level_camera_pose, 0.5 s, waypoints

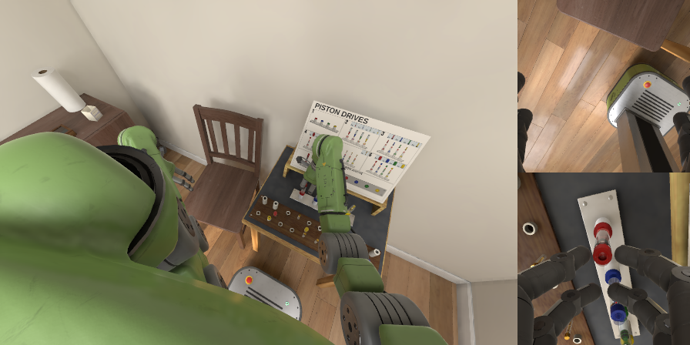R 217 709 395, 0 100 0, 63 0 78, 19, tips 19 -18 147, 18 17 146, -18 11 146, -18 -11 146. L -338 646 364, 0 100 0, 100 0 4, 126, tips 18 74 147, 18 -74 147, -18 -74 147, -18 74 147. Base. Camera 830, 0 84 55, 100 0 0
R554677349500600500563500578019t500500500i500500500m500500500r500500500 L415661341500600500600500504126t500500500i500500500m500500500r500500500 B500500500

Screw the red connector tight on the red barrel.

R555677350500600500525500597023t500499500i500503500m500509501r500492501 L416661341500600500600500504126
